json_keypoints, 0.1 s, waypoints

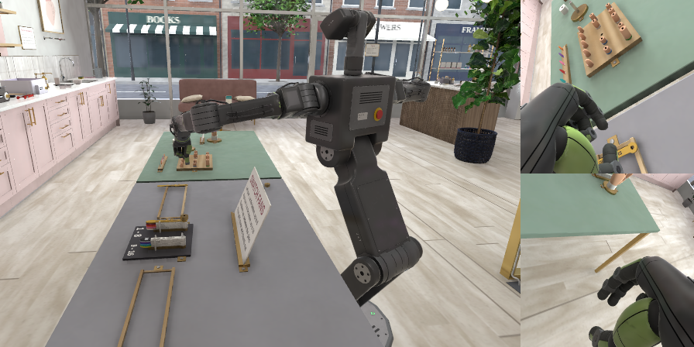R 437 -372 267, 1 0 -100, 98 20 1, 33, tips 15 23 124, 24 70 126, 6 71 125, -10 40 66, -22 39 60. L 515 420 110, -1 0 -100, -92 40 1, 8, tips 17 -30 107, 18 -64 108, 7 -43 74, -10 -40 66, -22 -39 60. Base. Camera -829 1028 561, 76 -56 -32, -59 -81 2
{"right": {"points": [436.1, -371.2, 386.6, 411.1, -376.9, 266.5, 462.6, -366.4, 266.8], "thumb": [14.6, 23.0, 124.3], "index": [23.7, 70.4, 125.7], "middle": [6.4, 70.9, 125.3], "ring": [-10.2, 40.2, 65.6], "little": [-21.6, 39.1, 59.6]}, "left": {"points": [515.9, 420.0, 229.8, 501.8, 425.3, 109.9, 527.9, 413.9, 109.7], "thumb": [17.2, -30.0, 106.5], "index": [17.6, -63.7, 108.0], "middle": [6.7, -43.2, 73.5], "ring": [-10.1, -40.3, 66.2], "little": [-21.6, -39.1, 59.8]}, "base": [0.0, 0.0, 0.000]}

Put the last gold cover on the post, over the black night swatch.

{"right": {"points": [436.6, -371.1, 386.4, 411.2, -376.9, 266.3, 463.5, -366.2, 266.6], "thumb": [14.5, 22.5, 124.2], "index": [23.7, 70.2, 125.8], "middle": [6.3, 70.3, 125.4], "ring": [-10.2, 40.2, 65.7], "little": [-20.8, 39.5, 58.9]}, "left": {"points": [545.5, 438.7, 173.9, 533.0, 445.2, 53.9, 558.1, 432.0, 53.9], "thumb": [17.2, -30.1, 106.7], "index": [17.5, -63.6, 107.9], "middle": [6.6, -43.6, 73.2], "ring": [-10.1, -40.4, 66.2], "little": [-21.0, -39.6, 59.3]}, "base": [0.0, 0.0, 0.001]}
